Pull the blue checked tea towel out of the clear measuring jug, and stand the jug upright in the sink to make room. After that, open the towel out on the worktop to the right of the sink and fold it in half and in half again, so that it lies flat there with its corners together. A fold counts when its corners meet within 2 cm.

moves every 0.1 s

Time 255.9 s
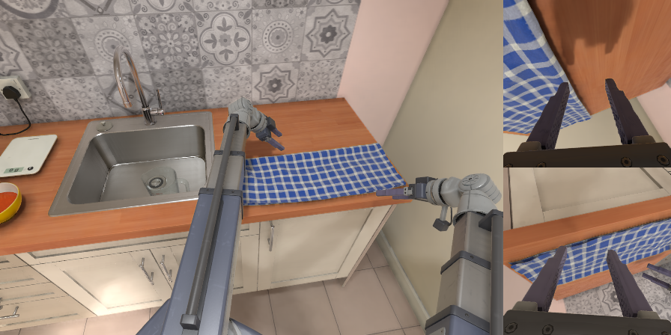C546 R603662377463575555408463488055e613615322 L529662440557576531492468594049e491615396

R496499500500498500500 L508499496515509510500
R496499499 L508499496514508510500
R496499499500499500500 L507499497514509511500
R495500499500499499500 L508500497514509512500
R495500499501498499500 L508500497513509512500
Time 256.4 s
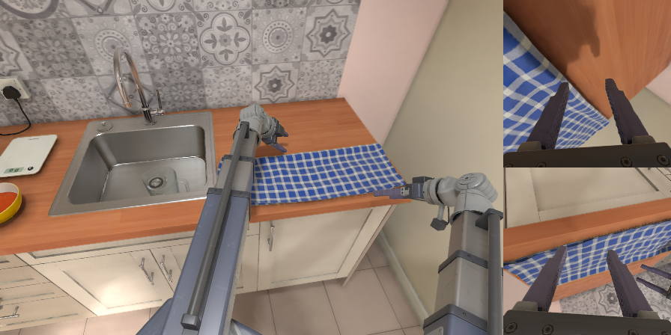C546 R601662377462575554408463486055e612615323 L533663439548577542515445582049e499615388

R495499499 L508500496513509513500
R496499499500498500500 L507499496512509513500
R495499500 L508499496511509514500
R495499500500498499500 L508499496511509515500
R495499499 L508499496510509515500
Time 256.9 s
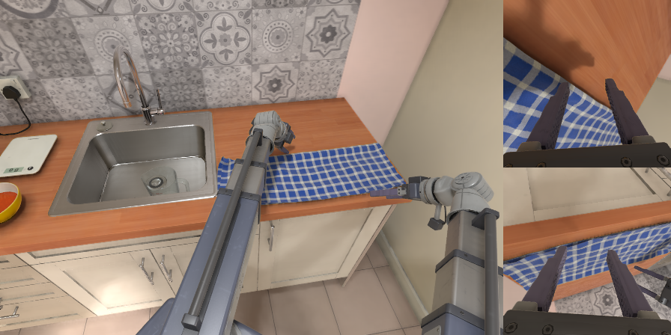C546 R599662377461575553408464483055e610615323 L537663437537577551541436565049e508615381

R496499499500499499500 L508499496509509515500
R496499499500499499500 L508500496508509516500
R495499500500498499500 L508500496508509516500
R495499499 L507499496507509517500
R496499499500498500500 L508500496506509517500
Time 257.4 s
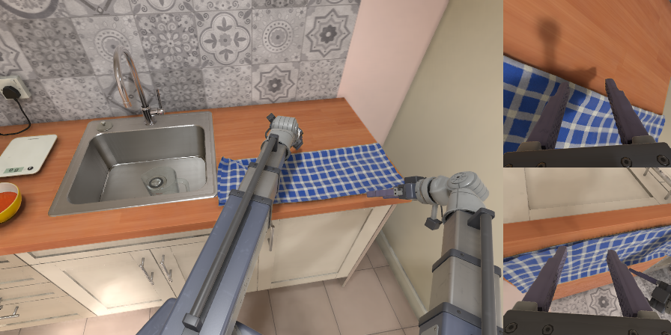C546 R596662377460576552408466480055e608615323 L541664436524578558568444547049e517615376

R496499499501498499500 L508500496505509517500
R495499500 L508500495505510517500
R495499499501499500500 L508500495504510517500
R495499499500499500500 L507500496503509517500
R495500499500498500500 L508500496503509518500
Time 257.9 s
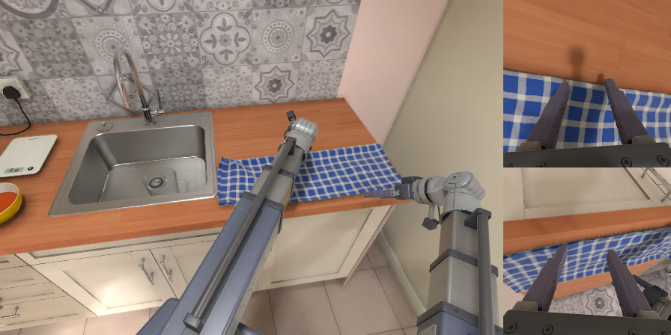C546 R594662377460576552408467478055e607615323 L545664434510579561589465530049e528615373

R495500500500498499500 L508500495502509518500
R495499500 L508500495500509518500
R496498500501499499500 L507500496499509516500
R497499499 L505499497499507512500
R498499499500499500500 L503499498500504508500
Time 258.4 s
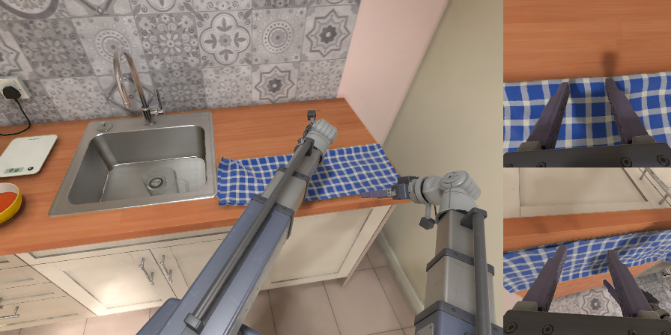C546 R592662377460576551409468475055e605615323 L549664432497579561598492515049e538615372

L501499499
hold
hold
hold
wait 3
L500504501496500500500
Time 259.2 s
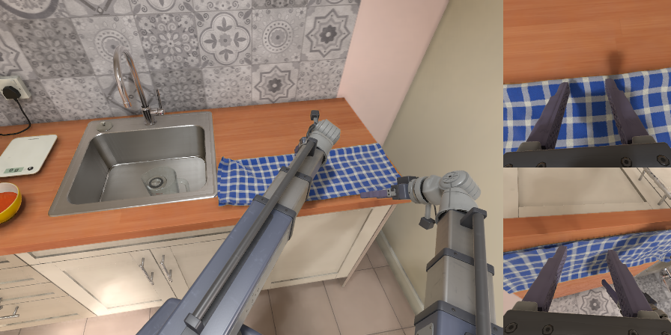C546 R591662377459576551409468475055e605615323 L549665432495580560599495515049e539615372

L501509502492500500500
L502513502488500500500
L501515501486500500500
L501515500485500500500
L500514500484500499500
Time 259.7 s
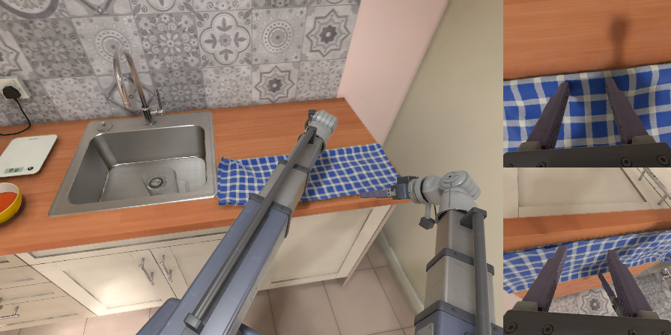C546 R592662377459576551409468475055e605615323 L550672432495591541599498515049e540615383

L500512500484500499500
L500510500485500499500
L500507499487500499500
L500504499491500499500
L500501499495499500500
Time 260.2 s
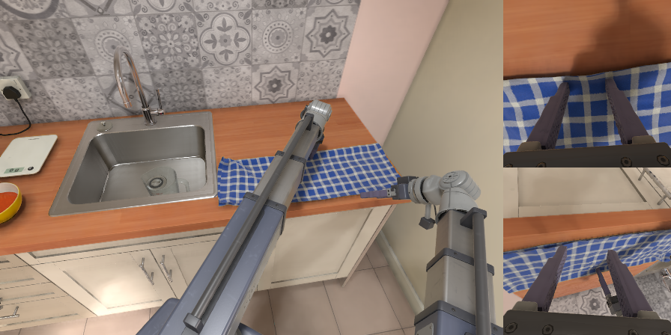C546 R592662377459576551409468475055e605615324 L550676433497598521599500516049e541615397

R500500500 L500501500498500500490
L500501499499500500490
L500501499500500500490
hold
L500501500500500500490
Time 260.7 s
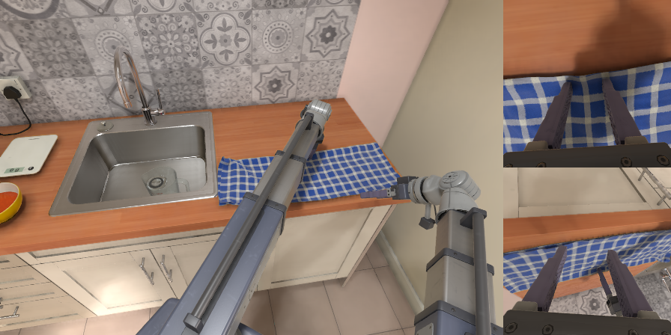C546 R592662377459576551409468475055e605615324 L550676433497598520599500516041e541615398

L500501501499500500490
L500501501499500500490
L500501501500500500490
hold
L500501501500500500490
L501501501500500500490
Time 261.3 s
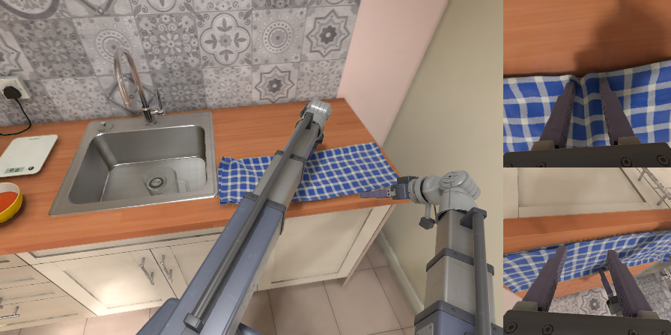C546 R592662377459576551409468475055e605615324 L549676433497598519599500516032e541615398

L501501501500500500490
hold
L500501501500500500490
L500501501500500500490
L500501501500500500490
L500501501500500500490
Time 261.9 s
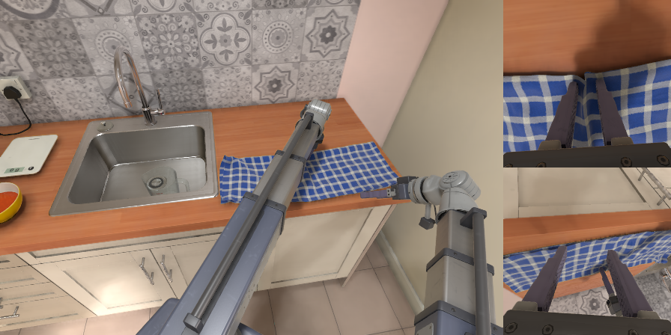C546 R592662377459576551409468475055e605615324 L550676433497598519599500516020e541615399

hold
L500501502500500500491
L500501502500500500491
L500501502500500500495
L500501502500500500495
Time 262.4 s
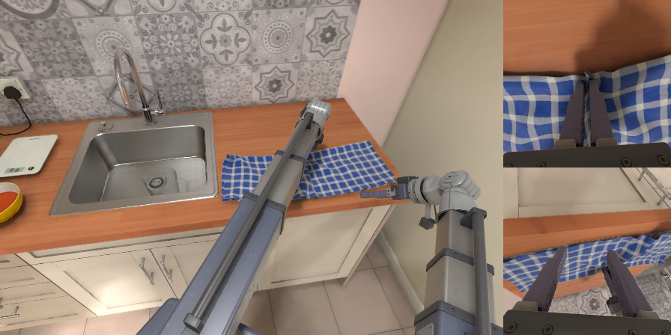C546 R592662378459576551409468475055e605615324 L550676433497598519599500515005e541615399

hold
hold
hold
L500501502501500500490
hold
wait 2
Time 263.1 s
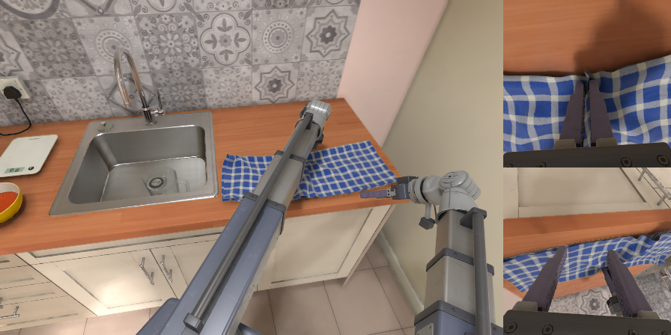C546 R592662378459576551409468475055e605615324 L550676433497598520599500515005e540615398

hold
hold
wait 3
R492501501501501498500 L500499501504500498500
R482501500502502496500 L500497500508500496500
R470500499504502494500 L500493499512501492500
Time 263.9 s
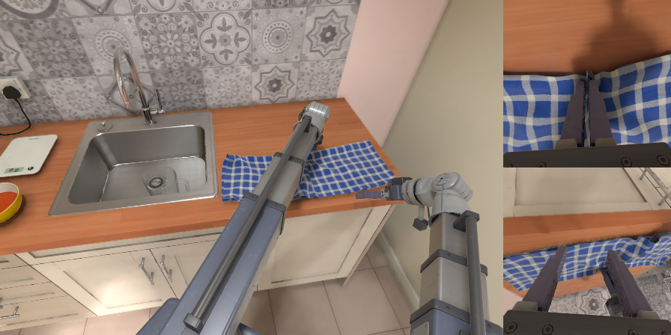C546 R587662377463576553407471476055e601615322 L550675432501597526599495515004e539615394

R464499498505503492500 L501489498514501490500
R460499497505504491500 L500485496515501488500
R459500498504504491500 L501483495514502487500
R459501500503504490500 L500482496513502487500
R461501502502504490500 L500481496512502487500
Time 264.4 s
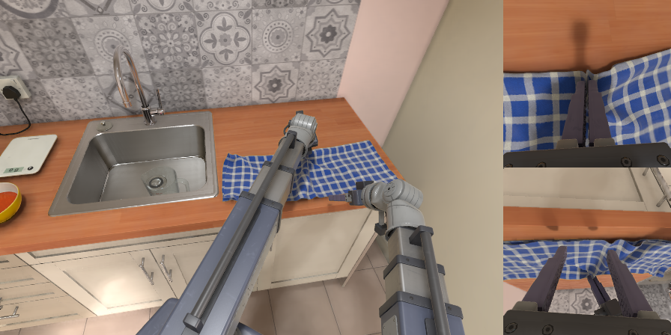C546 R567663376479577560403489481055e576615315 L550668430521585547595472508003e528615379

R467500502502503491500 L500482497510501490500
R476500501501502493500 L501485497508501492500
R487500500 L501491499
R496499500
hold
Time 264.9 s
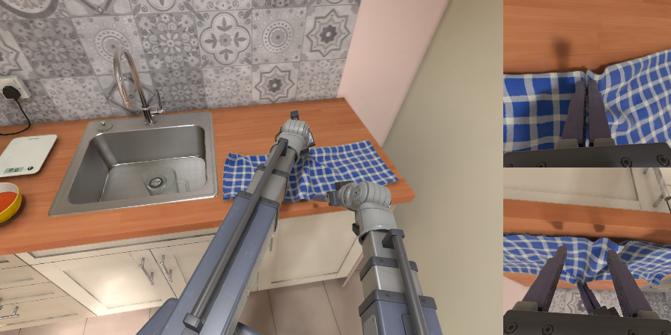C546 R558663377487578562401497483055e563615314 L550664430530578555592462504003e522615372

hold
hold
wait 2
R499500506499501500496 L500499499500500499500
R496501512 L500498499499501498500
R494502519498501499500 L500499499499501498500
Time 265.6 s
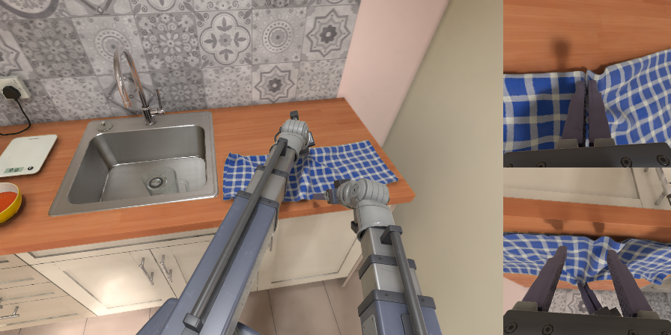C546 R558664379487578561401497484055e562615316 L550664430531578554592461504003e521615372

R493503522497502499500 L500499500498501498500
R493507522494502499500 L501499500498501497500
R494511519490502499500 L501498500498501497500
R496516513486501497500 L501498499498501497500
R499518506483500496500 L500498499498501497500
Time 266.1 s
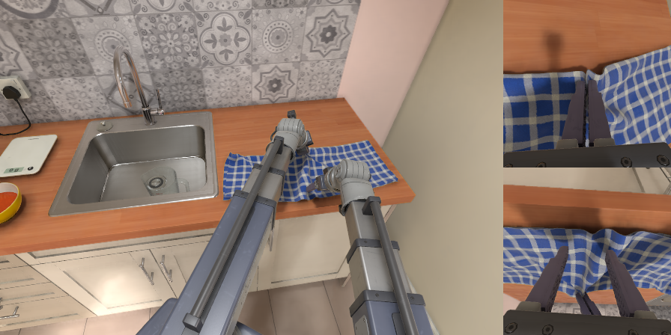C546 R554668389491585552401497487051e558615333 L550664430535578551590457504003e519615374

R500517501481500496500 L500499499498502497500
R500514499482500497500
R500510499485500497500 L500498500499501498500
R501506499489500498500
R501502499494500499500
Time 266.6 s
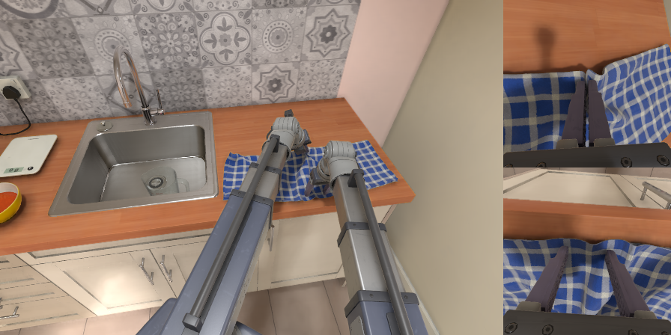C546 R554675390497597524401500487051e555615349 L550664430540578548588453503003e517615376

R501500499497500500497 L501499499
R501500499499500500490
R501500499500500500490
R500500500500500500490
R500500500500500500490
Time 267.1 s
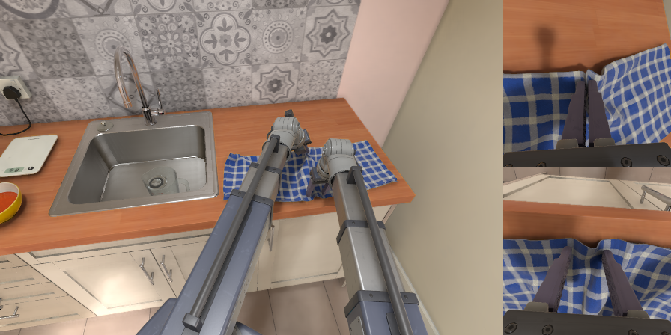C546 R555676390497597522401500487042e555615351 L550663430539578548588453503003e517615376

R500500500500500500490
R500500500500500500490
R501500500500500500490
hold
hold
